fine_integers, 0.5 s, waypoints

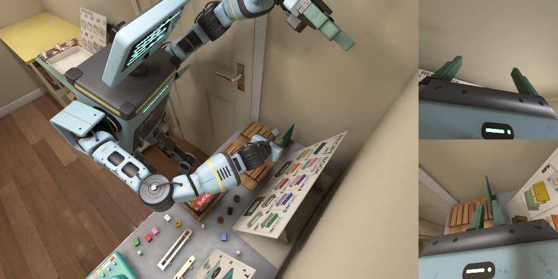R 647 84 136, 23 85 -47, 96 -28 -4, 18. L 734 4 587, 77 -54 -34, -32 -78 54, 110. Base. Camera 711 -472 811, -36 53 -77, 89 44 -12
64689,8447,13640,-18151,-13346,-10538,1844,73417,366,58677,21389,-84,12336,11000,0,0,0

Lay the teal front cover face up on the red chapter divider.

64954,8651,10861,-18084,-13589,-10871,1844,73412,319,58686,21385,-88,12333,11000,-8,5,0
